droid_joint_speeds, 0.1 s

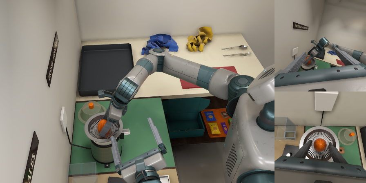R joints 78 39 -70 119 -117 98 69, 631 -168 971, 42 2 -91, 6 -100 0, 76. L joints 42 11 -1 144 -105 87 31, 475 26 1200, 36 -93 -7, -85 -36 39, 128. Torso joints 664. Camera 386 616 1948, 9 -72 -69, -99 -12 0

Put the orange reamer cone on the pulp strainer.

[0.00, 0.00, 0.00, 0.00, 0.00, 0.00, 0.00, 0.39, 0.00, 0.00, 0.00, 0.00, 0.00, 0.00, 0.00, 0.00, 0.000]
